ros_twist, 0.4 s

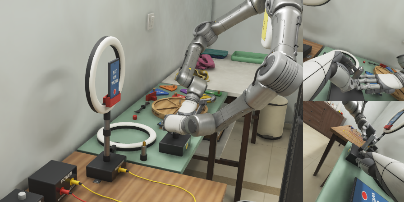R 405 151 792, 5 17 -99, 23 96 17, 40, tips 30 105 101, 29 155 104, 5 166 110, -19 156 105. L 422 296 896, 4 -88 -48, -100 -4 -1, 23, tips 16 -33 134, 26 -73 135, 7 -71 135, -11 -68 131. Base. Camera 173 1708 1490, 23 -91 -33, -97 -26 4

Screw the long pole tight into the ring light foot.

right_twist: {linear: {x: 0.000, y: 0.000, z: 0.000}, angular: {x: 0.00, y: 0.00, z: 0.00}}
right_gripper: {position: 0.025}
right_thumb: {thumb_x: 0.000, thumb_y: 0.000, thumb_z: 0.000}
right_index: {index_x: 0.000, index_y: 0.000, index_z: 0.000}
right_middle: {middle_x: -0.002, middle_y: -0.004, middle_z: 0.000}
right_ring: {ring_x: 0.000, ring_y: 0.000, ring_z: 0.000}
left_twist: {linear: {x: 0.000, y: 0.000, z: 0.000}, angular: {x: 0.00, y: 0.00, z: 0.00}}
left_gripper: {position: 0.033}
left_thumb: {thumb_x: 0.000, thumb_y: 0.004, thumb_z: 0.003}
left_index: {index_x: 0.000, index_y: 0.007, index_z: 0.000}
left_middle: {middle_x: 0.000, middle_y: -0.002, middle_z: 0.003}
left_ring: {ring_x: 0.000, ring_y: -0.007, ring_z: 0.000}
cmd_vel: {linear: {x: 0.000, y: 0.000}, angular: {z: 0.000}}
